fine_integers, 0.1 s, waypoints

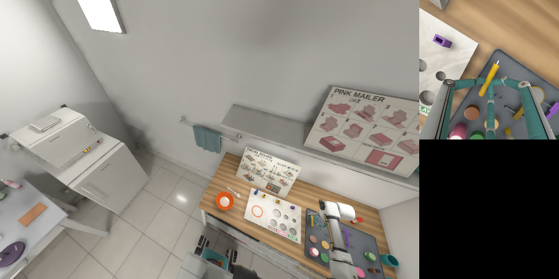R 539 -573 38, 6 1 -100, -4 -100 -1, 7, tips 0 -15 198, 7 6 197, -2 6 198. Base. Camera 56 17 1163, 62 25 -74, 36 -93 -1
53900,-57338,3781,-31312,634,-903,720,0,-1486,19810,651,569,19689,-182,624,19848,0,0,0

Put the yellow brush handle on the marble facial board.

54932,-49408,10318,-28669,-4360,-7232,1103,0,295,19184,-1072,-593,18842,1771,-1038,18706,5,13,4
